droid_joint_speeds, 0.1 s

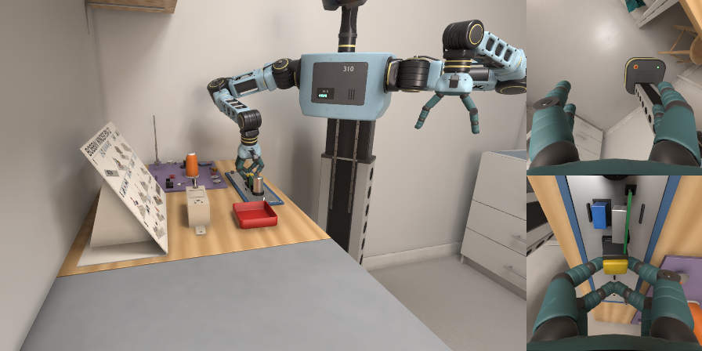R joints 48 70 -79 130 -112 92 -78, 272 -272 52, -24 -16 -96, 75 -66 -8, 23, tips 19 -18 130, 19 21 131, -19 5 125, -19 -5 125. L joints 97 103 -75 137 -75 106 -54, 285 360 293, 0 0 -100, 0 -100 0, 112, tips 19 66 131, 19 -66 131, -19 -66 131, -19 66 131. Torso joints 752. Base. Camera 1278 377 406, -83 -48 -29, -51 86 2

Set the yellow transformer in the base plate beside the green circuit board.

[-0.01, 0.04, 0.00, 0.01, 0.00, -0.02, -0.03, 0.92, 0.000, 0.000, 0.000, 0.000, 0.000, 0.000, 0.000, 0.000, 0.000, 0.000, 0.000, 0.000, 0.00, 0.00, 0.00, 0.00, 0.00, 0.00, 0.00, 0.00, 0.000, 0.000, 0.000, 0.000, 0.000, 0.000, 0.000, 0.000, 0.000, 0.000, 0.000, 0.000, 0.000, 0.000, 0.000, 0.00]
